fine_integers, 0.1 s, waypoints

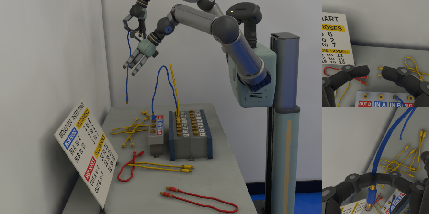R 648 -188 509, 47 -1 -88, -77 -50 -40, 0, tips 0 -11 130, 23 77 145, 0 6 130, -23 87 142. L 615 222 401, 70 0 -71, 1 -100 0, 17, tips 0 18 129, 23 -101 131, 0 -16 131, -23 -102 129. Base. Camera 424 1873 726, 4 -95 -30, -100 -2 -5
64767,-18848,50931,-24622,14221,-6166,0,0,-1057,12954,2303,7736,14515,0,553,13049,-2303,8663,14159,61491,22243,40114,29063,102,11913,1680,0,1818,12888,2303,-10100,13067,0,-1633,13054,-2303,-10250,12927,0,0,0

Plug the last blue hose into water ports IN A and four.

62807,-15627,51740,-27283,10028,-6798,0,0,771,11566,2303,7743,14509,0,-1988,10832,-2303,8885,14008,61451,22248,40108,29047,115,11917,1761,0,1794,12898,2303,-10331,12841,0,-1627,13055,-2303,-10276,12903,50,-2,0
